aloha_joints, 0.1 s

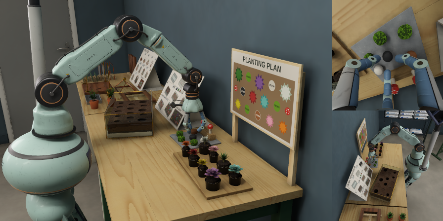R joints -3 46 85 0 44 -31, 575 27 62, 0 0 -100, 84 55 0, 39, tips 0 -27 147, 24 14 146, -24 14 146. Torso joints 317. Base. Camera 60 -1293 626, 27 91 -32, 95 -30 -4
[-0.044, 0.808, 1.478, 0.002, 0.776, -0.535, 0.28, 0.000, -0.027, 0.147, 0.024, 0.014, 0.146, -0.024, 0.014, 0.146, 0.317, 0.000, 0.000, 0.000]

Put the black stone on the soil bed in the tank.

[-0.044, 0.843, 1.477, 0.002, 0.742, -0.536, 0.28, 0.000, -0.026, 0.146, 0.024, 0.014, 0.146, -0.024, 0.014, 0.146, 0.317, 0.000, 0.000, 0.000]
